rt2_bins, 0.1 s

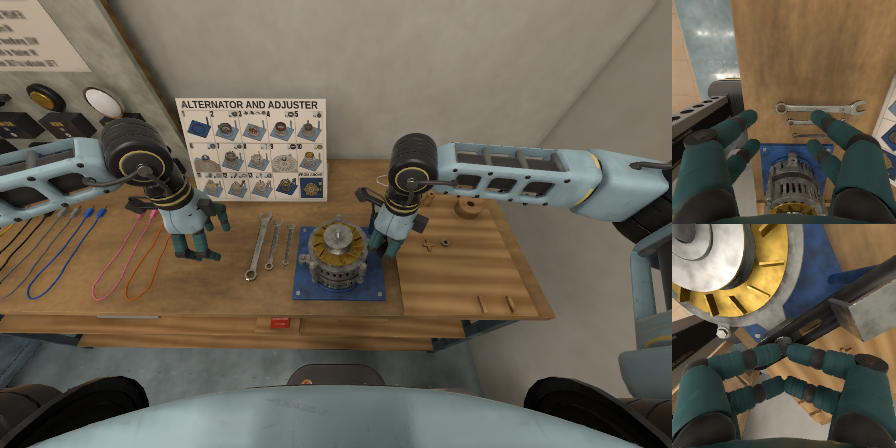R 388 -116 132, -2 -3 -100, 82 -57 0, 4, tips 19 -10 108, 19 10 108, -19 7 108, -19 -6 108. L 379 260 164, 1 0 -100, 100 0 1, 55, tips 19 35 132, 19 -36 131, -19 -35 131, -19 35 131. Base. Head 0 54. Camera 126 1 578, 58 0 -81, 0 -100 0

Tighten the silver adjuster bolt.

0 126 130 128 128 128 86 255 128 128 128 128 128 128 128 128 128 128 128 128 128 128 128 128 128 128 130 128 128 128 128 128 128 128 128 128 128 128 128 128 128 128 128 128
